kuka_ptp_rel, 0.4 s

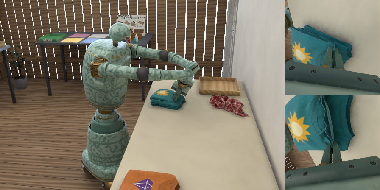R joints 104 5 -102 44 -100 119 -92, 576 -63 74, -41 14 -90, 91 1 -41, 4. L joints 100 5 -93 42 155 -126 -6, 575 67 66, -42 -11 -90, 91 -1 -42, 5. Torso joints 221. Base. Camera 1050 -1886 919, -33 85 -40, 94 35 -3

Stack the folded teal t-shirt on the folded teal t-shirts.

R: PTP_REL {A1 0.54, A2 1.01, A3 1.16, A4 2.42, A5 -0.85, A6 -3.41, A7 2.95}
R: GRIP(0.0)
L: PTP_REL {A1 -0.93, A2 1.45, A3 4.56, A4 3.62, A5 -7.12, A6 1.65, A7 1.47}
L: GRIP(0.0)
